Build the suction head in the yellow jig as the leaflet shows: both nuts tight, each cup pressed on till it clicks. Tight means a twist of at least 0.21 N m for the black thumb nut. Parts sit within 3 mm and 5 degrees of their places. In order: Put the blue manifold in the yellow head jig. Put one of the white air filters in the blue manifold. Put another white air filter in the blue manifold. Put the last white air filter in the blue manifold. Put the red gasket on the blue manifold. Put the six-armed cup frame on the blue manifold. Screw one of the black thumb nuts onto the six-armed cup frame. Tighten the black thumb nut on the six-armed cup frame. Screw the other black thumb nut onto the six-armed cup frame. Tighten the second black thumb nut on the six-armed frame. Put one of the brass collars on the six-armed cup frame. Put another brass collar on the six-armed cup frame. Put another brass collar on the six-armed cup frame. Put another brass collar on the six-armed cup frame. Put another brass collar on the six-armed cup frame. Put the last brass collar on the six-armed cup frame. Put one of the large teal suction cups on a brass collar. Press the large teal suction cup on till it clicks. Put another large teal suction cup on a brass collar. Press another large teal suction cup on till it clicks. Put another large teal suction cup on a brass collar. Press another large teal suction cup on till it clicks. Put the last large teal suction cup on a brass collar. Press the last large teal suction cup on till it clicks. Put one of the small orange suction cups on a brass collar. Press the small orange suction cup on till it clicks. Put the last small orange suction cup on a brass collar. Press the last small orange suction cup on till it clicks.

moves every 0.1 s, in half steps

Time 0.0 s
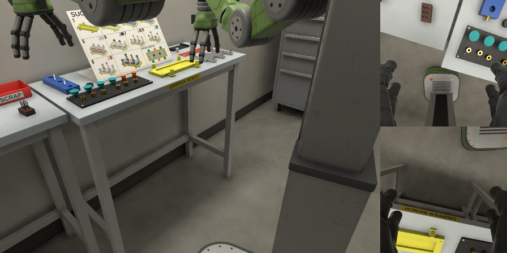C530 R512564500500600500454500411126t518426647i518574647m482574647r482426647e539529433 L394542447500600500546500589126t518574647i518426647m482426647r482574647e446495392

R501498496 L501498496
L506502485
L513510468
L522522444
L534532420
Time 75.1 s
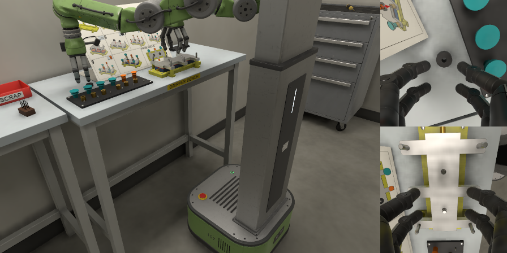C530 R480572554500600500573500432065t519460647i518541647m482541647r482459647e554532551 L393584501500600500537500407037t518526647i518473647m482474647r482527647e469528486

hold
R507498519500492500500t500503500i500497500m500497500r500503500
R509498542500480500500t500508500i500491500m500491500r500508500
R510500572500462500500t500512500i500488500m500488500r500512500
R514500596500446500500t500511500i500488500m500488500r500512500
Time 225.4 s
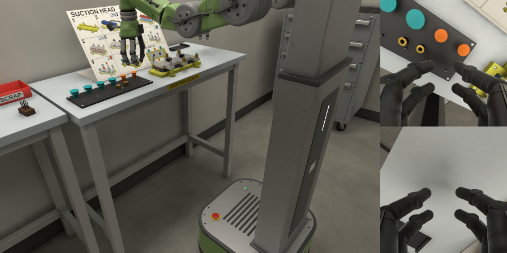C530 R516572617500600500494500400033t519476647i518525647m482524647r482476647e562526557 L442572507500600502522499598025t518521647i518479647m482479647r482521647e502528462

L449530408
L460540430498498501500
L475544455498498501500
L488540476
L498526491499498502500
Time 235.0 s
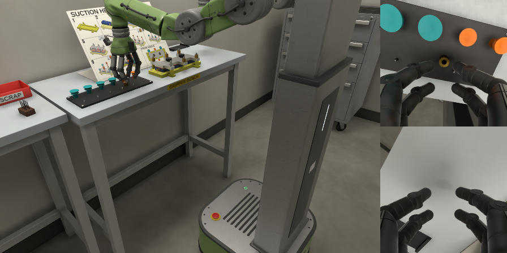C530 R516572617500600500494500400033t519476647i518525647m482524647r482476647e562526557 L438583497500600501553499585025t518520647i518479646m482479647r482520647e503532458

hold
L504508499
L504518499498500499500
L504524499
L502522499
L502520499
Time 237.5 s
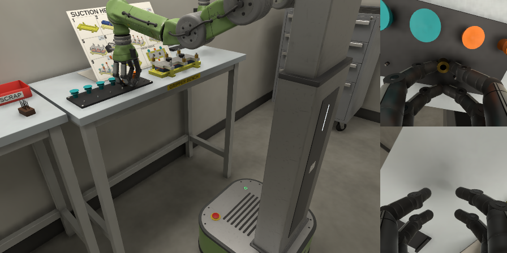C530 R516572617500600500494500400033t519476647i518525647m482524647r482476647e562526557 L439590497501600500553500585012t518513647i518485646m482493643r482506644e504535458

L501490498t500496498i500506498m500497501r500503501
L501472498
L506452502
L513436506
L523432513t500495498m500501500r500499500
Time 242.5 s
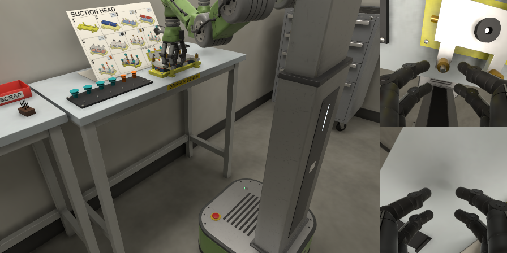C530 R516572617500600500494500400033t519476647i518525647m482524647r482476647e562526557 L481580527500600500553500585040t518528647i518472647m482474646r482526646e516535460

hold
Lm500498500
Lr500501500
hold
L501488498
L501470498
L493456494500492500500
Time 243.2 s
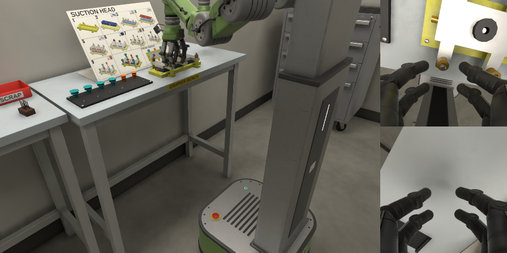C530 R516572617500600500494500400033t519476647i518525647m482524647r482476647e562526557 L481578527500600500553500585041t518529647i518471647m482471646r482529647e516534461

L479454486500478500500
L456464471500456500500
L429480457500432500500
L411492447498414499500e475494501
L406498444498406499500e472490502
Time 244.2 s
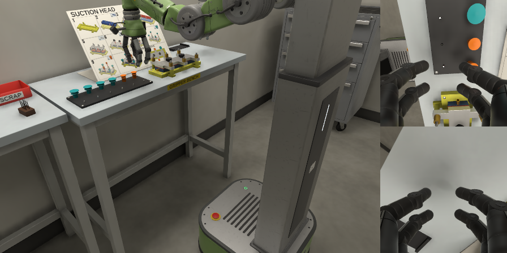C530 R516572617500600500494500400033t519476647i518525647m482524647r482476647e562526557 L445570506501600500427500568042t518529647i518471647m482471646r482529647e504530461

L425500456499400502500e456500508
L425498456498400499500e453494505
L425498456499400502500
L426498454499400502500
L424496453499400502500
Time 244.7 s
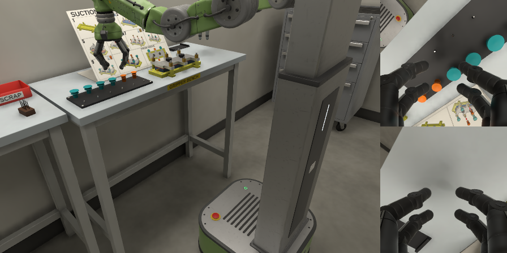C530 R516572617500600500494500400033t519476647i518525647m482524647r482476647e562526557 L425571495501600500401501484042t518529647i518471647m482471646r482529647e491530462

L424498453499400502500
L420498452499400502500
L417500449499400502500
L413504448499400502500
L415512448499408502500
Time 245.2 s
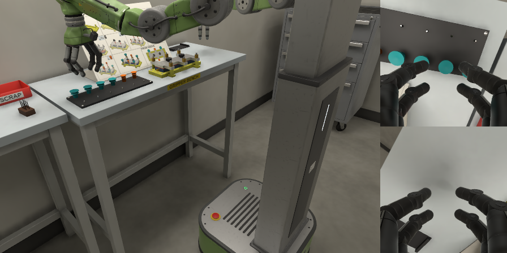C530 R516572617500600500494500400033t519476647i518525647m482524647r482476647e562526557 L406571483501600500445500417042t518529647i518471647m482471646r482529647e474530460

L422524452499420502500
L442534464499438502500
L468536480501456504500
L488528492501474504500
L501514498
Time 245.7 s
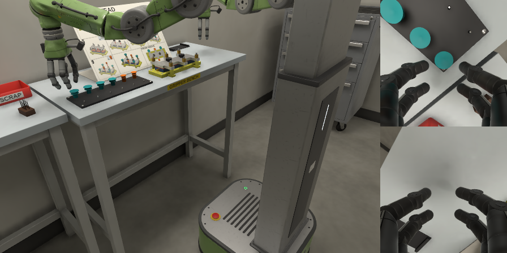C530 R515572617500600500494500400033t519476647i518525647m482524647r482476647e562526557 L390579474501600500502500400042t518529647i518471647m482471646r482529647e464530458

L504502501499498502500
hold
hold
L502508499
L502516499
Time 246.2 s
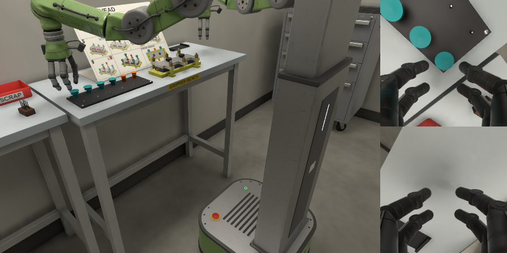C530 R516572617500600500494500400033t519476647i518525647m482524647r482476647e562526557 L390580474500600500503500400042t518529647i518471647m482471646r482529647e465530458

L502522499
L502522501
L502518501
L502512501
L502506499
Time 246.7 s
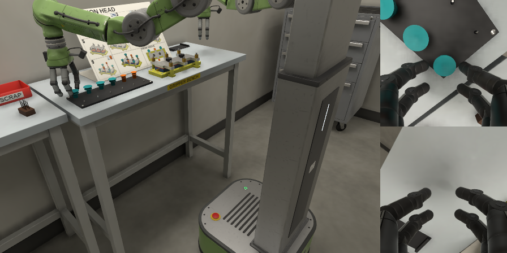C530 R516572617500600500494500400033t519476647i518525647m482524647r482476647e562526557 L390586474500600500503500400042t518529647i518471647m482471646r482529647e465532458

hold
L504498499
hold
Lt500496499i500504499m500502500r500497500
Lt500490499i500510499m500508500r500491500
Lt500488500i500512500m500512500r500488500
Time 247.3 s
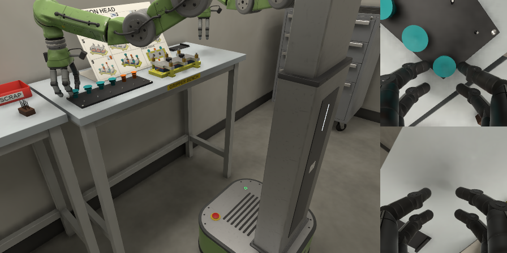C530 R516572617500600500494500400033t519476647i518525647m482524647r482476647e562526557 L390586474500600500503500400034t518525646i518475647m482473646r482526647e465532458

Lt500498500i500502500m500502500r500498500
Lt500491497i500515495m500513496r500486495
Lt500478489i500533483m500529485r500471484
Lt500467481i500545471m500542473r500458472
Lm500532479r500469479
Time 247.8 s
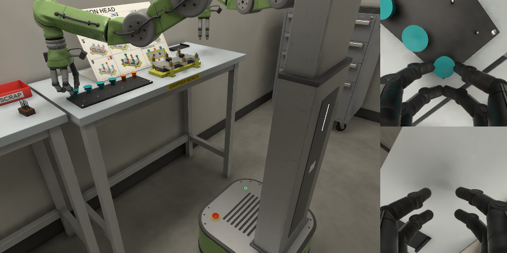C530 R516572617500600500494500400033t519476647i518525647m482524647r482476647e562526557 L390586474500600500503500400021t518519645i518482645m482494640r482504639e465532458

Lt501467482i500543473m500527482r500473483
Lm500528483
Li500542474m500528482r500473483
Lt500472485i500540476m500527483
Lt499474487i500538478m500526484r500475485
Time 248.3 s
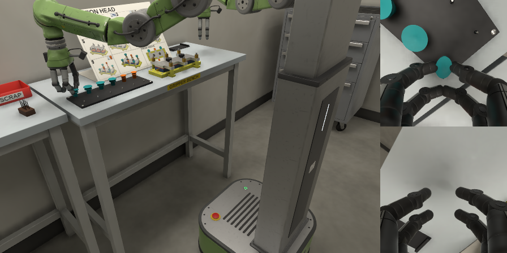C530 R515572617500600500494500400033t519476647i518525647m482524647r482476647e562526557 L390586474500600500503500400014t519515644i518485644m482494640r482504640e465532458

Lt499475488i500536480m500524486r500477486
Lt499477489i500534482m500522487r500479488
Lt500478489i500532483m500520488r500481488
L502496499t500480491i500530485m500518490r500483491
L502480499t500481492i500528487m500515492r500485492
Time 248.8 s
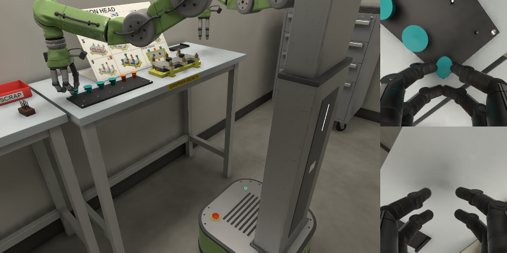C530 R516572617500600500494500400033t519476647i518525647m482524647r482476647e562526557 L390586474500600500503500400015t518515645i518484645m482494641r482504641e465532458

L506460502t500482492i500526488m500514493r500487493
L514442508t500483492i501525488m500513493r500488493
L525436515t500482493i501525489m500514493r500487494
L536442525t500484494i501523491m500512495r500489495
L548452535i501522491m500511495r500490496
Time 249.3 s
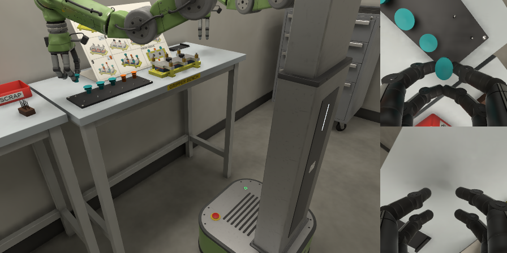C530 R516572617500600500494500400033t519476647i518525647m482524647r482476647e562526557 L394573477499600500503500400015t518515645i518485645m482494642r482505641e467530459

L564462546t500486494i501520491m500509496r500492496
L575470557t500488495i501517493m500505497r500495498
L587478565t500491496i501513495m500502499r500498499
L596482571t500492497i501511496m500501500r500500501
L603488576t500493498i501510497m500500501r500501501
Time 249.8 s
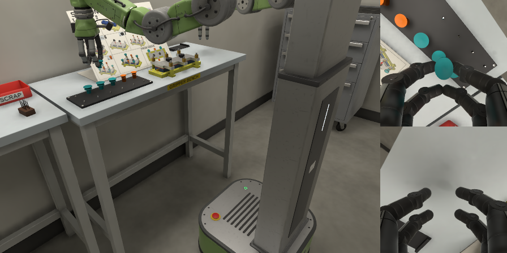C530 R516572617500600500494500400033t519476647i518525647m482524647r482476647e562526557 L413566492499600500503500400016t518516646i518484646m482493643r482506642e480532464

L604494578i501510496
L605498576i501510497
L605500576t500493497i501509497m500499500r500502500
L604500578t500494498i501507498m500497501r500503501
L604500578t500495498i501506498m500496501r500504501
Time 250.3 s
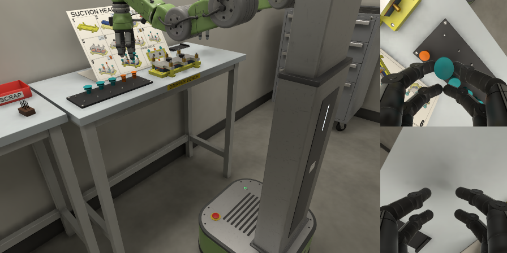C530 R516572617500600500494500400033t519476647i518525647m482524647r482476647e562526557 L440565512499600500503500400018t518517646i518483646m482491644r482508643e497531468

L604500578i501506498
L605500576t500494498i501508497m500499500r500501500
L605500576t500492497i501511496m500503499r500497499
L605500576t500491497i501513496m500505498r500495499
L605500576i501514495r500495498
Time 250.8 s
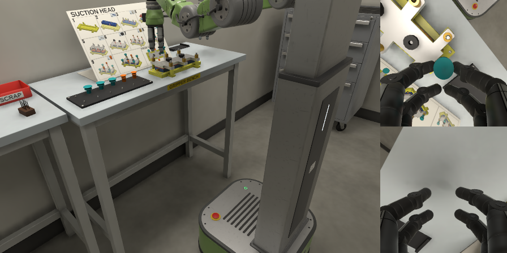C530 R516572617500600500494500400033t519476647i518525647m482524647r482476647e562526557 L467565533499600499503499400019t518517646i518482646m482491644r482508643e506531473

L603498576i501513496r500497499
L603498576t500492497i501512496m500501500r500499500
L601500575t500493497i501511496m500499500r500501500
L593504568t500493498i501510497m500498501r500502501
L581508559t500494498i501509497r500503501
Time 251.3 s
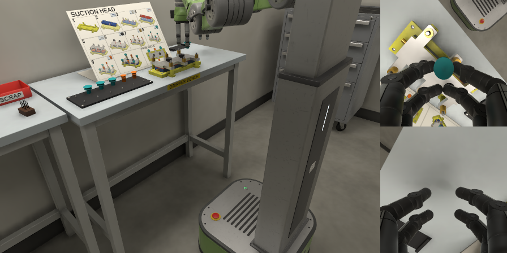C530 R516572617500600500494500400033t519476647i518525647m482524647r482476647e562526557 L492566553499600499503499400019t518517646i518482646m482491643r482507643e513531484

L555518539i501509497r500502501
L530526519i501509497
L512518503i501509497m500499500
Li502508497
Li502508498
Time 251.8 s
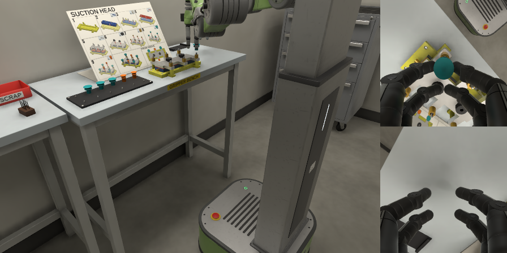C530 R516572617500600500494500400033t519476647i518525647m482524647r482476647e562526557 L500570559500600499503499400019t518517647i518482646m482490644r482509644e515534488

Li502509497
L501500498i502510497
L501500498502500501500i502510497
L501502496i502510497
L501506496i502510497
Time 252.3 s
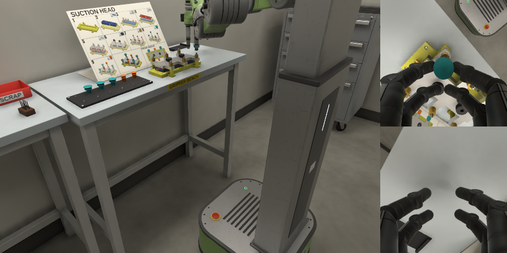C530 R516572617500600500494500400033t519476647i518525647m482524647r482476647e562526557 L500570559500600500503500400019t518517647i518482647m482490644r482509644e515535487

L501510496i502510497e498502499
L499508496i502510497e498498499
L499508496i502510497e499498498
Re498500501 L501510496i502509497e499500498
L501510498i502509497e500502500
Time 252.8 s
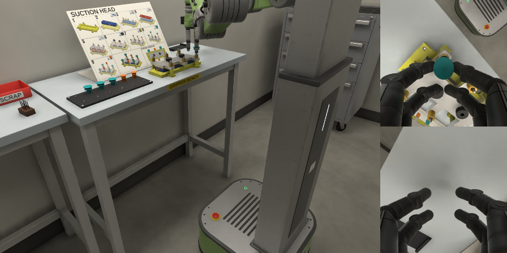C530 R516572617500600500494500400033t519476647i518525647m482524647r482476647e562525557 L500573558500600500503500400019t518517647i518482647m482490644r482509644e515535486

Re498502501 Li502509497e498500499
Lt500493498i502510497m500501500
Lt500495499i500507498m500502500r500498500
Lt500497499i500504499m500500501r500500501
Lt500499500i500503500m500499501r500501501
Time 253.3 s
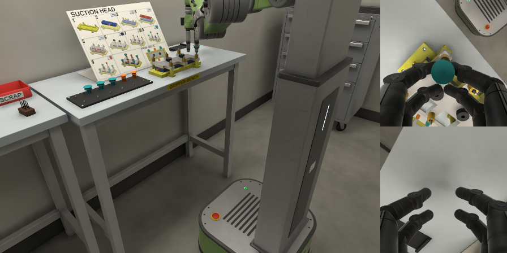C530 R516572617500600500494500400033t519476647i518525647m482524647r482476647e562526557 L500574559500600500503500400010t518513646i518487645m482491644r482508644e515535486

Li500501500m500499500r500501500
Lt500501500i500500499
Lt500501499i500499499m500499499r500501499
Lt500502500i500498500m500497500r500503500
Lt500503500i500498500m500496500r500504500
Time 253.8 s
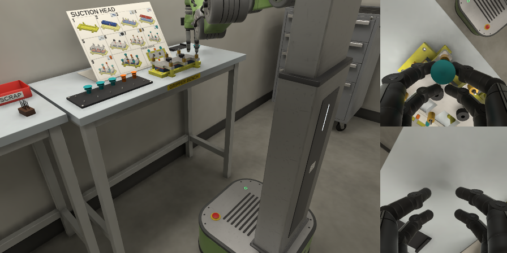C530 R516572617500600500494500400033t519476647i518525647m482524647r482476647e562526557 L500574559500600500503500400014t518515645i518485645m482489644r482510644e515535486

Lt500506500i500494500m500493501r500508501
Lt500511501i500489501m500487502r500514502
Lt500510501i500489501m500488502r500513502
Lm500490502r500510502
Lr500506501
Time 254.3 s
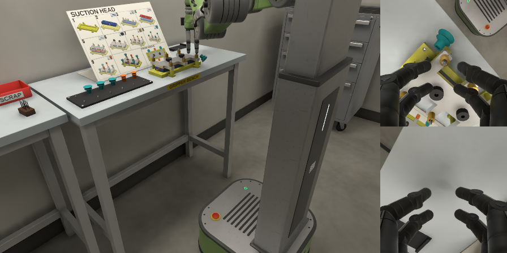C530 R516572617500600500494500400033t519476647i518525647m482524647r482476647e562526557 L500574559500600500503500400035t518526647i518475646m482476646r482523646e515535486

hold
Lt500501500
L501492496m500499500
L501484496
L500476492
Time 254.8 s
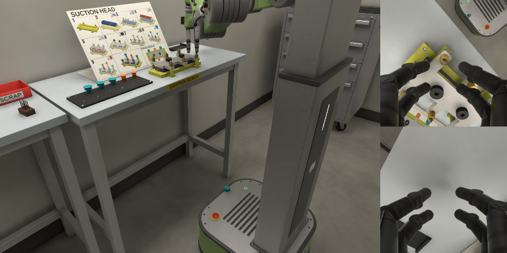C530 R516572617500600500494500400033t519476647i518525647m482524647r482476647e562526557 L500573558500600500503500400040t518528647i518473646m482473647r482528647e515535486

L500474485
L500482477
L500494471
L500504471
L500508479
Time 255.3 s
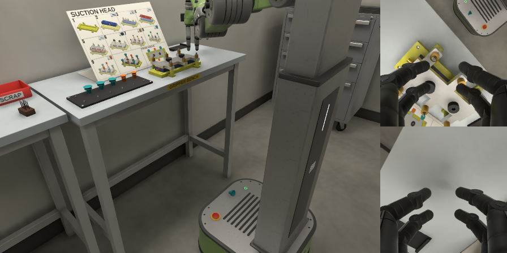C530 R516572617500600500494500400033t519476647i518525647m482524647r482476647e562526557 L500570553500600501503501400040t518528647i518473646m482472647r482528647e516534482

L499512487
L500516494
L501516498
L501510498
L501506498
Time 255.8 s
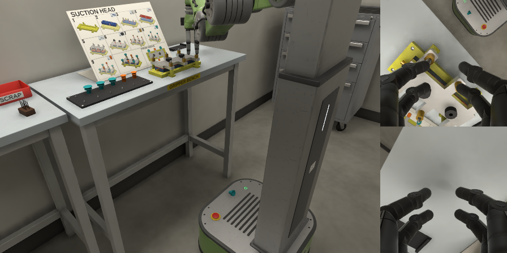C530 R516572617500600500494500400033t519476647i518525647m482524647r482476647e562526557 L500573552500600500503500400040t518528647i518473646m482472647r482528647e516536481

hold
hold
hold
Rt500502499i500498499m500498499r500502499 L501476498
Rt500507498i500490497m500490497r500509497 L497458495
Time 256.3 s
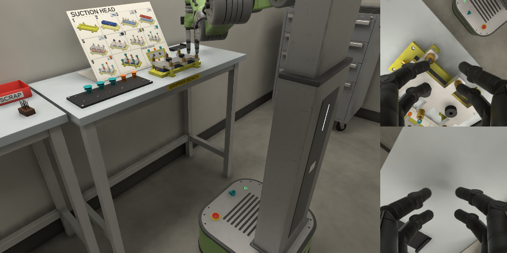C530 R516572617500600500494500400031t519477646i518524646m482523646r482477646e562526557 L500571552500600501503501400040t518528647i518473646m482472647r482528647e516536481

Rt500503500i500497500m500498500r500502500 L481454480
R502498494t500504499i500494499m500494499r500506499 L460464459
R503494484500502500500t500511496i500485495m500485495r500515495 L435478437
R503490470500506500500t500499501i500501501m500502501r500499501 L415490419
R508486452500510500500t500496502i500505502 L404498408498502499500
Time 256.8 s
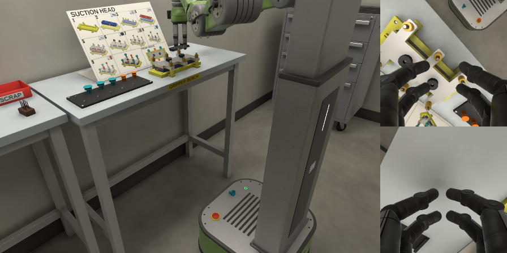C530 R516571613499600500491500400014t519484645i518514644m482513644r482487644e563526555 L485564538500600501502501400040t518528647i518473646m482472647r482528647e513530473

R510484438500512500500 L399500404
R515484421500516500500r500495501 L398500406
R516484409499518498500 L398500406499502502500
R521486400499520498500 L398500406
R520488395498520499500 L400500407
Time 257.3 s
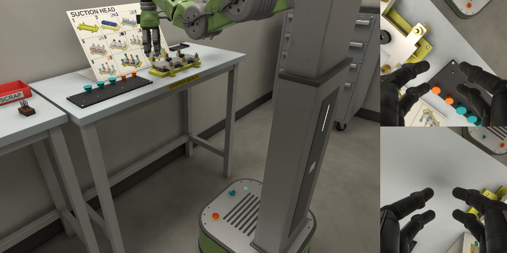C530 R520567591499600501476501403025t519479647i518520647m482521647r482479646e570529540 L459564514501600501501501400040t518528647i518473646m482472647r482528647e509529462

R520492393498522499500 L407504413
R522496394498522499500 L418510422
R522500394496522499500 L441520445
R522502396496522499500 L467526470
R524506397499522498500 L487520486
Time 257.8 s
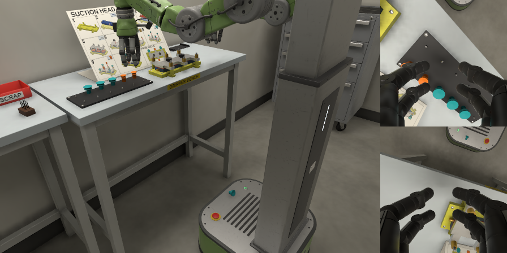C530 R526566564499600501457501410025t519479647i518520647m482521647r482479646e583532524 L443569499501600501501501400040t518528647i518473646m482472647r482528647e504530459

R524512397499522498500e561494453 Le507470496
R526520397496522499500e563494462 Le507464496
R526526397496524501500e562510472 Le506464495
R529532400498522499500 L500500500
R530538404498518499500 L500500500500502500500
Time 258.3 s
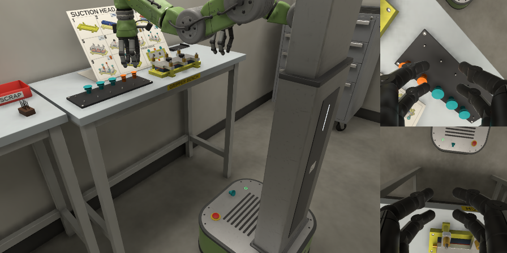C530 R532572538500600501440501420025t519479647i518520647m482521647r482479646e600534515 L443569499500600501501501400040t518528647i518473646m482472647r482528647e504531459

R532550411498516499500
R532562420498514499500 L502498501500500500500e508466494
R531574428498512499500e527528506 Le508464494
R531582436498508499500
R531588442498506501500
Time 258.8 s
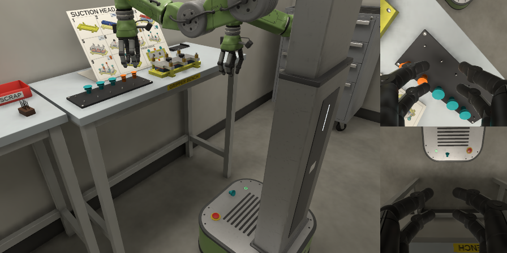C530 R540590519500600501432501426025t519479647i518520647m482521647r482479646e613544517 L443569499500600500500500400040t518528647i518473646m482472647r482528647e505527458

R528588446498506501500 L501498498
R527592451
R525592455498504501500
R523590463
R522584469
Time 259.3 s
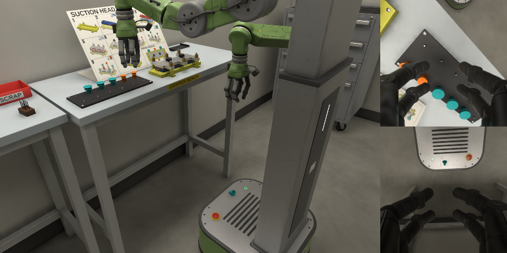C530 R546614508500600500430501429025t519479647i518520647m482521647r482479646e621549524 L443569499500600500500500400040t518528647i518473646m482472647r482528647e505527458

R517572476
R513558483
R508542488
R506528493
R503514497
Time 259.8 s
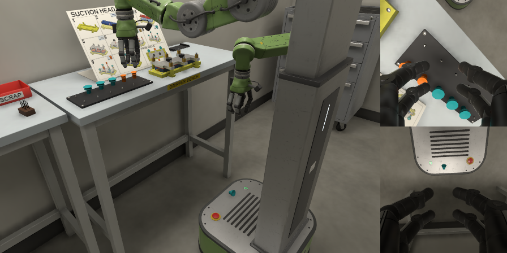C530 R549626505500600500430500429025t519479647i518520647m482521647r482479646e621551527 L443569499500600500500500400040t518528647i518473646m482472647r482528647e505527458

hold
hold
hold
B496500500
B486500500
B472500500
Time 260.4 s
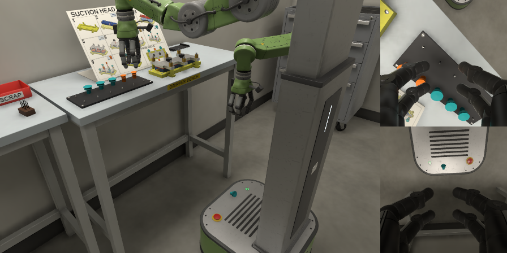C530 R551626503500600499430500429025t519479647i518520647m482521647r482479646e623551525 L444570498501600500500500400040t518528647i518473646m482472647r482528647e507527457

B459500500
B448500500
B441500500
B439500499
B442500499
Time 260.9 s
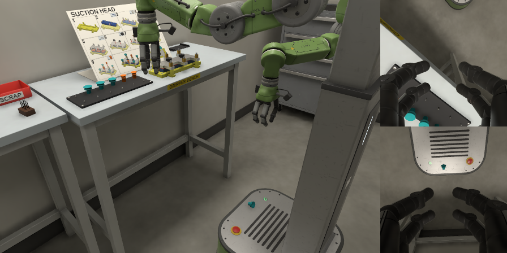C530 R573626482500600500430500429025t519479647i518520647m482521647r482479646e643551507 L467569477500600501500501400040t518528647i518473646m482472647r482528647e526527438

B449500500
R497500503500502500500 B459500500
B471500500
B486500500
hold
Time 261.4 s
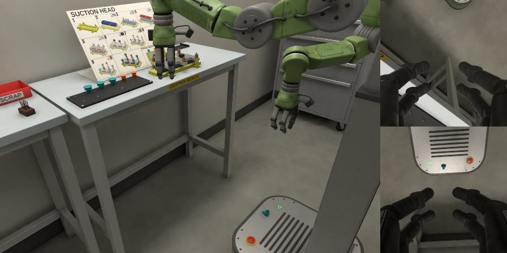C530 R584626471499600500429500429025t519479647i518520647m482521647r482479646e656551494 L479569466500600501500501400040t518528647i518473646m482472647r482528647e540527425

hold
hold
hold
hold
hold
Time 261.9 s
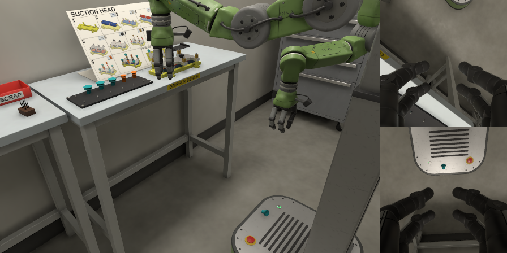C530 R583626472500600500429500429025t519479647i518520647m482521647r482479646e656551494 L478569467500600500500500400040t518528647i518473646m482472647r482528647e540527426

hold
hold
hold
hold
R501504498 L501504498
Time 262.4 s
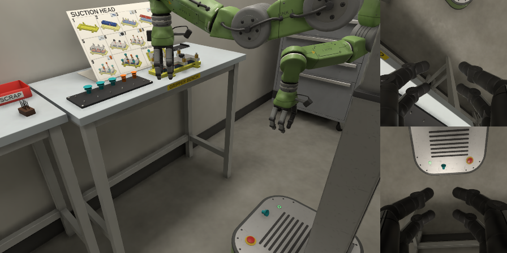C530 R583626472500600500429500429025t519479647i518520647m482521647r482479646e656551494 L477569467500600500500500400040t518528647i518473646m482472647r482528647e540527426

R502510499e500512500 L502510499e500512500
R502518499e502520501 L502516499e500520500
R502526501e502528501 L502524499e500526500
R500530500e500532500 L501530498e500530500
R500536500e500538500 L501538498e500538500
